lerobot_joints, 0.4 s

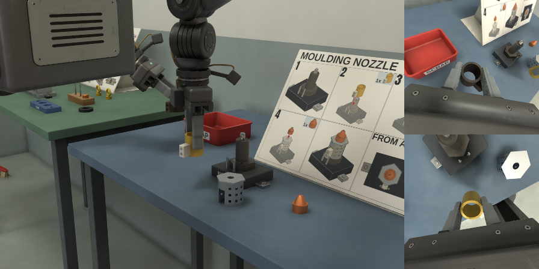R joints 94 -3 -116 103 -63 -1 -135, 424 -7 103, 0 0 -100, -51 -86 0, 38. L joints 31 36 -24 105 -67 -20 -122, 568 178 148, 45 -65 -62, -82 -57 0, 38. Torso joints 845. Base. Camera -269 -645 395, 72 64 -28, 66 -75 -1
{"right_j1.pos": 94.3, "right_j2.pos": -2.5, "right_j3.pos": -116.3, "right_j4.pos": 102.5, "right_j5.pos": -63.2, "right_j6.pos": -1.5, "right_j7.pos": -135.5, "right_grip.pos": 35, "left_j1.pos": 31.5, "left_j2.pos": 35.9, "left_j3.pos": -23.8, "left_j4.pos": 104.7, "left_j5.pos": -66.6, "left_j6.pos": -20.1, "left_j7.pos": -121.5, "left_grip.pos": 35, "t1.pos": 844.6, "forward.pos": 0.0, "left.pos": 0.0, "turn_left.pos": 0.0}

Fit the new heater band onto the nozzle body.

{"right_j1.pos": 99.1, "right_j2.pos": 3.8, "right_j3.pos": -116.0, "right_j4.pos": 92.6, "right_j5.pos": -64.1, "right_j6.pos": 7.9, "right_j7.pos": -143.5, "right_grip.pos": 0, "left_j1.pos": 31.4, "left_j2.pos": 36.0, "left_j3.pos": -23.8, "left_j4.pos": 104.8, "left_j5.pos": -66.7, "left_j6.pos": -20.1, "left_j7.pos": -121.4, "left_grip.pos": 0, "t1.pos": 844.6, "forward.pos": 0.1, "left.pos": 0.0, "turn_left.pos": 0.0}
